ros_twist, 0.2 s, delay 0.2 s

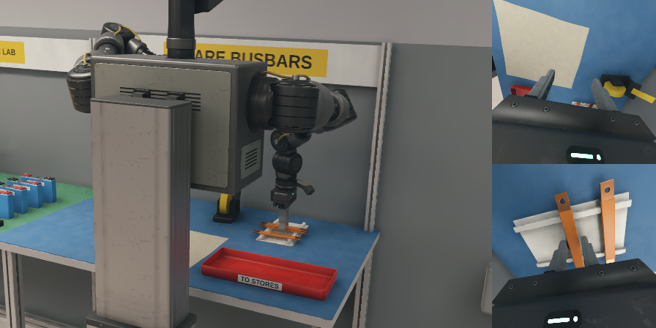R 569 -103 912, 0 0 -100, -100 -2 0, 27. L 421 201 1092, -1 0 -100, 100 0 -1, 70. Base. Camera -1039 -588 1514, 91 35 -23, 37 -93 4

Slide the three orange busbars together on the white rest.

right_twist: {linear: {x: -0.001, y: 0.000, z: -0.007}, angular: {x: 0.00, y: 0.00, z: 0.00}}
right_gripper: {position: 0.036}
left_twist: {linear: {x: 0.000, y: 0.000, z: 0.000}, angular: {x: 0.00, y: 0.00, z: 0.00}}
left_gripper: {position: 0.070}
cmd_vel: {linear: {x: 0.000, y: 0.000}, angular: {z: 0.00}}
